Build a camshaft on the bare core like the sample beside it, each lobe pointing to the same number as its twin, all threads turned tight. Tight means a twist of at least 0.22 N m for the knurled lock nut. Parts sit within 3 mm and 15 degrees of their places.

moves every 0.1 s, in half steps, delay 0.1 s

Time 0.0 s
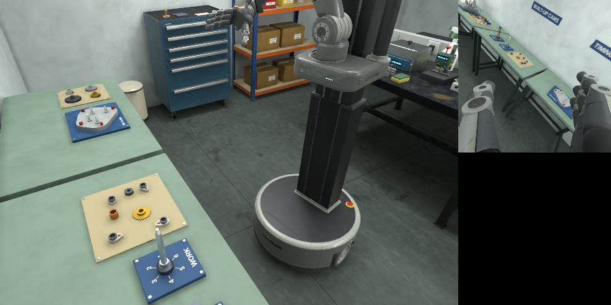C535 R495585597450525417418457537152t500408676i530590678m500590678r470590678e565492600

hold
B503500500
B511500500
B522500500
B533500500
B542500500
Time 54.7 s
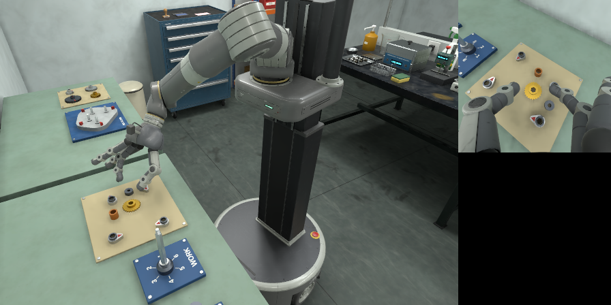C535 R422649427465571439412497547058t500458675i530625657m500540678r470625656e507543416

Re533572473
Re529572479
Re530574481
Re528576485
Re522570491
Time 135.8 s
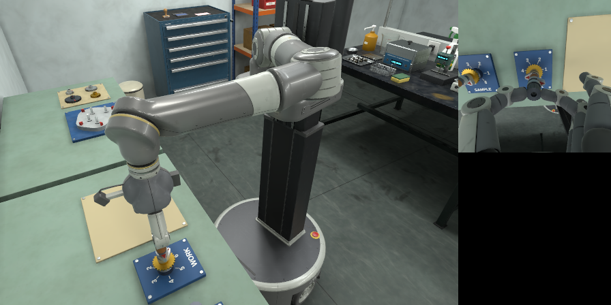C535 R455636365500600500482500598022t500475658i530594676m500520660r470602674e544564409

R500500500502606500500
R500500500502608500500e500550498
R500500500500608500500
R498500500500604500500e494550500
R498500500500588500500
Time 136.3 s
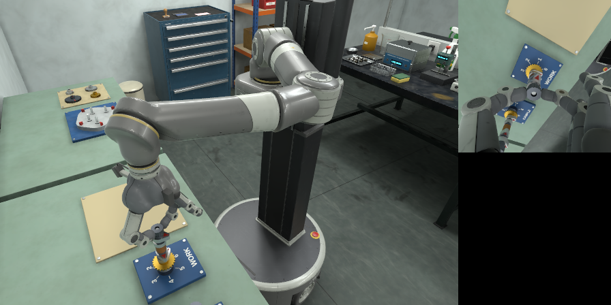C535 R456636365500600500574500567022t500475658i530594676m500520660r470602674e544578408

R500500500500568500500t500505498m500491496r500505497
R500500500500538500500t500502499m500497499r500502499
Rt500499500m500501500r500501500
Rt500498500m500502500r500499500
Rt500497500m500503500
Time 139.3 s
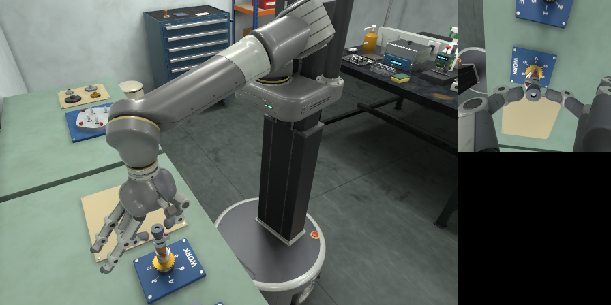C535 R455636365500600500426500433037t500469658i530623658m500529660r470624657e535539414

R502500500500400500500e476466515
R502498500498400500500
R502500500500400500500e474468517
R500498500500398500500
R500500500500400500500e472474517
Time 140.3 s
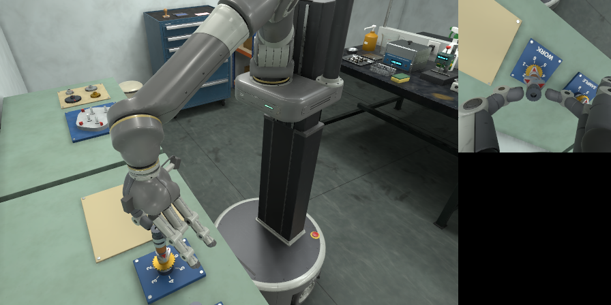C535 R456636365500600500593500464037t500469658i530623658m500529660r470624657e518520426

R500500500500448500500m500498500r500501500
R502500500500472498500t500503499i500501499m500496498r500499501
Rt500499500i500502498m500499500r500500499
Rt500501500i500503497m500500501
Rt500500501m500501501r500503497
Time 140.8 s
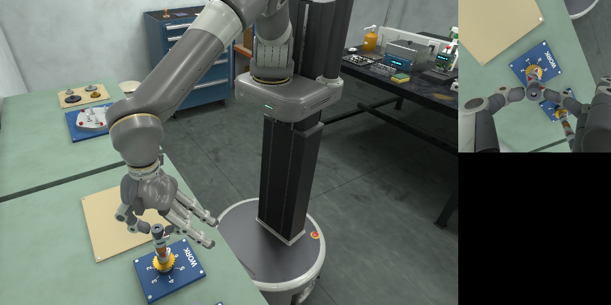C535 R456636365501600500599499489033t500470657i530622659m500526660r470621661e515519427

Rt500504500i500503497m500496500r500504496
R500500500t500505500m500495500
Rt500505500m500495500
Rt500499500i500503497m500495500
Rm500495500
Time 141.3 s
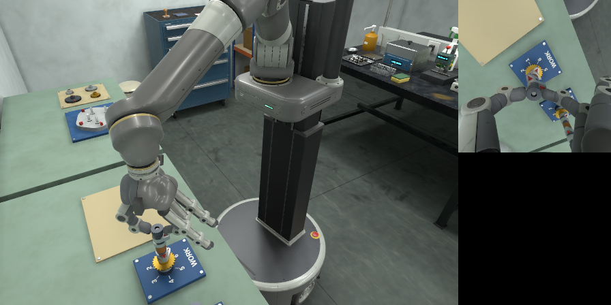C535 R455636365501600500599499489025t500474658i530621660m500522660r470620661e515520427

Rt500501499i500502498m500496498r500504496
Rt500505498i500499501m500493496r500501499
Ri500495504r500496503
R500500500500502500500t500505498i500493506r500494505
R500498500500516502500t500506498i500492506m500493497r500494504
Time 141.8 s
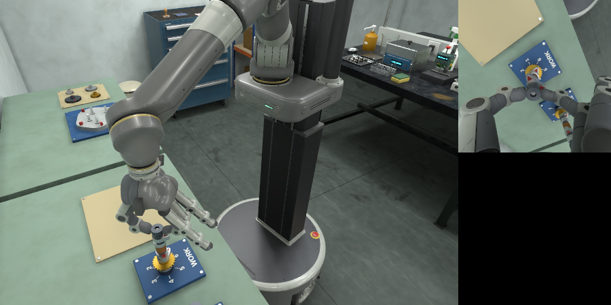C535 R456636365501600500599499488023t500474657i530618663m500520660r470615665e516520427

R500498500500536502500i500493505r500496503
R500500500500566500500t500506498i500495503m500492497e524514485
R500500500500594500500t500507497m500491496r500495503
R500500498500606500500t500507497i500501499m500489495r500498501
R500500500500608500500e535526479
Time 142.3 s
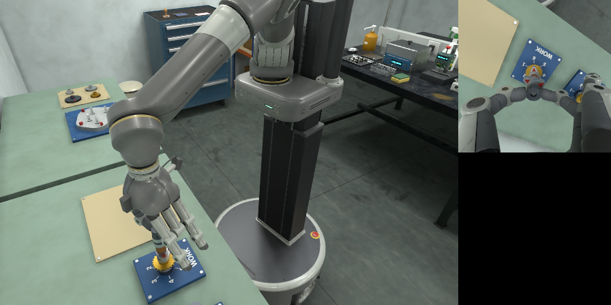C535 R455636364500600500569500427022t500474658i530603673m500520660r470607671e522523423

R500500500500606500500r500497502
R500500500500606500500t500507497r500495503e534532481
R500500500500608500500
R500500500500608500500
R500500500500606500500e530536481
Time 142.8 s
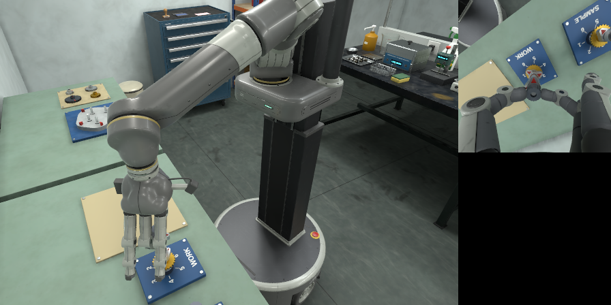C535 R455636364500600500483500401022t500474658i530603673m500520660r470603673e529530418

R500500500500606500500
R500500500502608500500
R500500500500608500500r500499501e526546483
R500500500500606500500
R500500500500606500500
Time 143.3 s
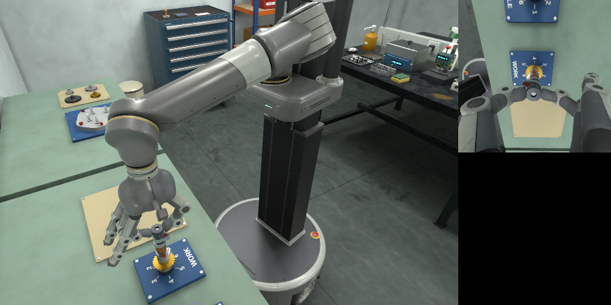C535 R455636365500600500403500474022t500475658i530603673m500520660r470603674e538544413

R500500500500606500500r500503498e520544489
R500500500500606500500
R502500500500608500500e516550488
R502500500500608500500r500500499
R500500500500606500500e512550492
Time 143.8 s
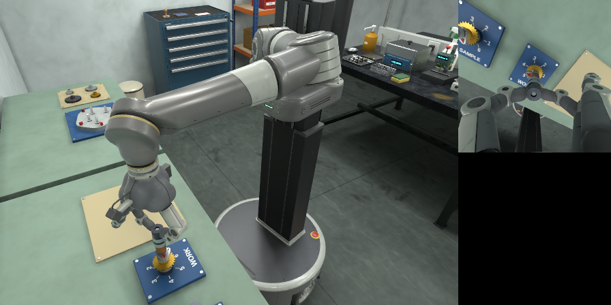C535 R455636365500600500428500570022t500475658i530603673m500520660r470605672e543556410

R500500500500606500500r500497501
R500500500500608498500r500494503e504552494
R500500500500608498500r500493504
R500500500502606500500
R500500500500606500500e500548498
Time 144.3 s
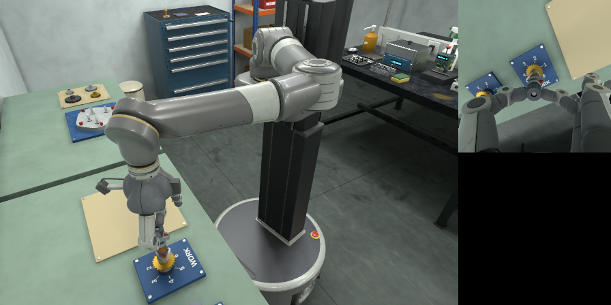C535 R455636365500600500522500597022t500475658i530603673m500520660r470597675e544570408

R500500500500608500500
R500500500500604500500
R500500500500588500500e492542500
R500500500500568500500t500505498i500504497m500491496
R500500500500538500500t500502499i500502499m500497499
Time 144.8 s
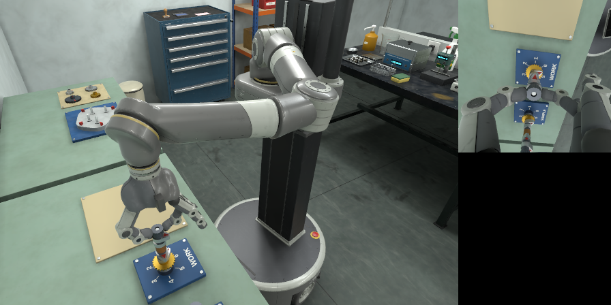C535 R456637365500600500590500544022t500475658i530603674m500520660r470596676e544582408

R500500500500512498500t500499500i500501500m500501500
Rt500498500m500502500
Rt500497500m500503500
Rt500497500i500499500m500503500
Rt500497500i500504498m500504500r500505497
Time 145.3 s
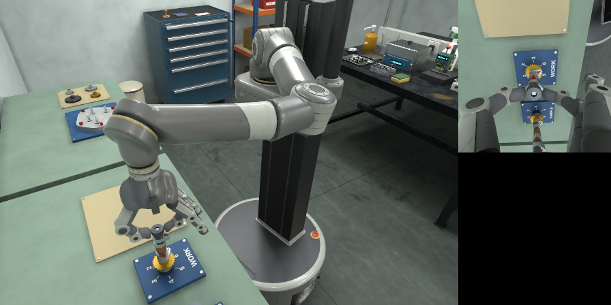C535 R456637365501600500592499540028t500472658i530602674m500524660r470596676e543582408

Rt500499500i500509494r500512493
R500500502500498502500t500498500i500515490m500504500r500517490
R500500502500488502500t500497500i500512491m500504500r500516490
R500500500500470500500i500511492r500515489
R498498500500440500500r500511491
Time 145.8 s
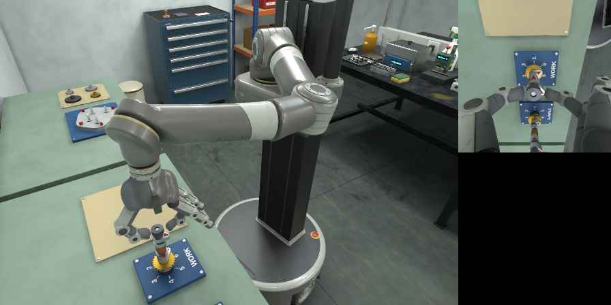C535 R456637365500600500587500550037t500469658i530616665m500529661r470616664e544581408

R498498502500412500500t500499500r500508493e502460498
R500498502500400500500i500505496
R500500500500398500500i500505496
R500500500500400500500i500505496r500501499e502460502
R498500502500400500500i500503497
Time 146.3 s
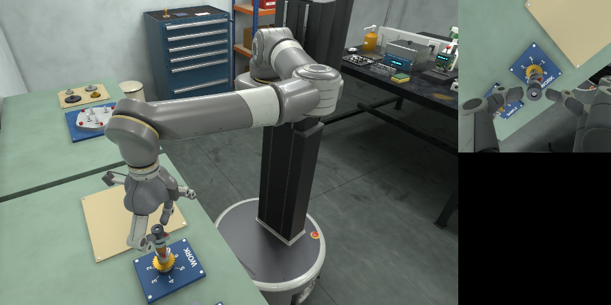C535 R455637365500600500523500597039t500468657i530622659m500530661r470624657e544570408

R498498500500400500500
R498498500500398500500e496454506
R498498500500398500500
R500500500500400500500e490458506
R500500500500400500500
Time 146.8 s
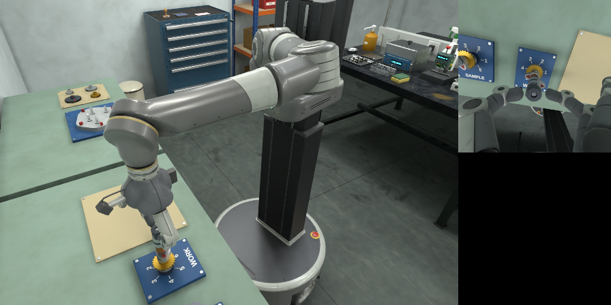C535 R455637365501600500425500566039t500468657i530624657m500530661r470624657e542556410

R498500500500400500500e490458510
R500498498498400500500
R500498500500400500500e488458512
R500498500500400502500
R500500500500400500500e482462512
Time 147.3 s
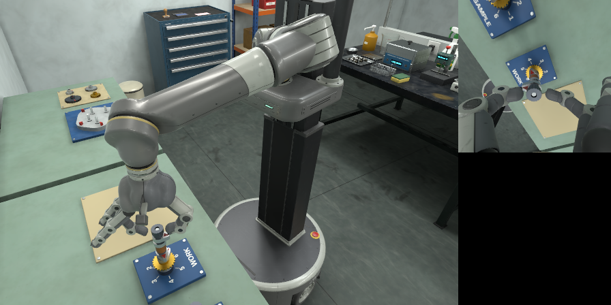C535 R455637365500600500401500485039t500468657i530625657m500530661r470624657e539546412

R500500500500400500500
R500500500500400500500
R502498500500398500500e476464515
R502498498500398500500
R500500500500400500500
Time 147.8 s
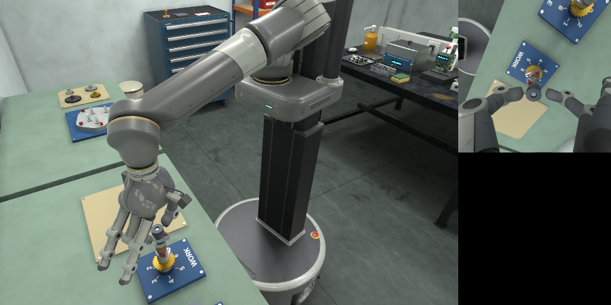C535 R455637364500600500467500406039t500468657i530625657m500530661r470624657e531533417

R500498500500400500500e474470515
R500498502500400500500
R502500500500400500500
R502500500500400500500e474474517
R500500502500400500500
